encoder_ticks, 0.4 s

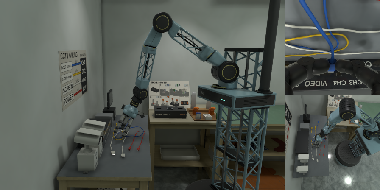R joints 15 50 -9 120 -31 -18 -56, 677 -238 71, 44 -11 -89, 35 94 6, 8, tips 0 -17 158, 30 95 176, 0 14 160, -30 94 176. Torso joints 608. Camera 1002 1164 611, -31 -93 -21, -95 32 1
2219,2612,1945,3410,1696,1840,1407,8,0,-17,158,30,95,176,0,14,160,-30,94,176,608

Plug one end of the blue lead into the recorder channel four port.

2249,2640,1990,3363,1639,1857,1393,0,0,-4,150,30,94,176,0,-5,149,-30,94,176,607
